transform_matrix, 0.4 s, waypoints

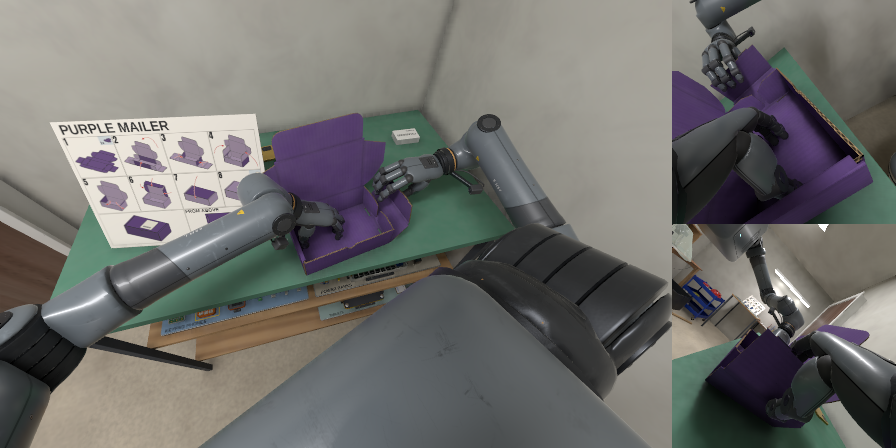R 371 -391 89, 28 55 -79, 17 78 60, 53, tips 17 12 124, 27 81 125, 6 82 125, -16 82 121. L 403 -202 18, 0 -1 -100, 20 98 -1, 67, tips 17 -5 123, 27 -88 125, 6 -89 124, -17 -92 121. Base. Head -35 55. Camera 106 -40 560, 47 -33 -82, -57 -82 0
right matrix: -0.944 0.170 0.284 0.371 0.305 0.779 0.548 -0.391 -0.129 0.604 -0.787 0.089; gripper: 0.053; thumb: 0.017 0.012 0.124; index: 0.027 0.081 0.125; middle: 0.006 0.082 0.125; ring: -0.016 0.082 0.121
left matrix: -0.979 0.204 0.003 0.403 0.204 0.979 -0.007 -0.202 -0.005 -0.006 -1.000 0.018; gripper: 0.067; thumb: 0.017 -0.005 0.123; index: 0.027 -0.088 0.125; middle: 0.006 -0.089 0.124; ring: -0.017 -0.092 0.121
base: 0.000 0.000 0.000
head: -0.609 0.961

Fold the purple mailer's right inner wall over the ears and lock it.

right matrix: -0.965 0.177 0.194 0.382 0.252 0.830 0.498 -0.344 -0.073 0.530 -0.845 0.112; gripper: 0.046; thumb: 0.018 0.019 0.123; index: 0.027 0.080 0.125
left matrix: -0.979 0.205 0.005 0.404 0.205 0.979 0.009 -0.199 -0.003 0.010 -1.000 0.005; gripper: 0.070; thumb: 0.017 -0.004 0.124; index: 0.027 -0.091 0.125; middle: 0.006 -0.091 0.125; ring: -0.016 -0.092 0.121
base: 0.000 0.000 0.001
